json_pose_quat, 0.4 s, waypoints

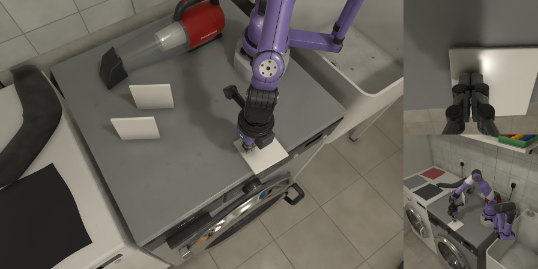R 278 7 19, -3 2 -100, -71 70 3, 0. Camera 573 -28 615, -45 -12 -88, -22 98 -2
{"arm": {"position": [0.278, 0.007, 0.019], "rotation": [0.009, 0.384, -0.923, -0.015], "gripper": 0.000}}

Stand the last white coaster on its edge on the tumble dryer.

{"arm": {"position": [0.323, -0.007, 0.017], "gripper": 0.005}}
